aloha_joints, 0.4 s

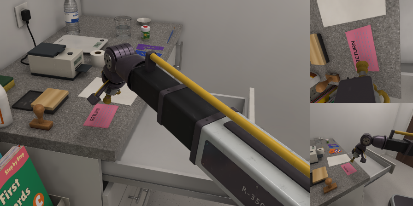R joints -4 95 99 99 0 -67 48, 814 48 934, 46 3 -89, -62 -71 -35, 40. Torso joints 548. Camera 3 389 1459, 72 -45 -52, -52 -85 2
[-0.063, 1.654, 0.099, 0.099, -0.002, -1.172, 0.844, 1.00, 0.548]

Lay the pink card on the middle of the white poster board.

[-0.064, 1.651, 0.105, 0.105, 0.002, -1.220, 0.845, 1.00, 0.548]
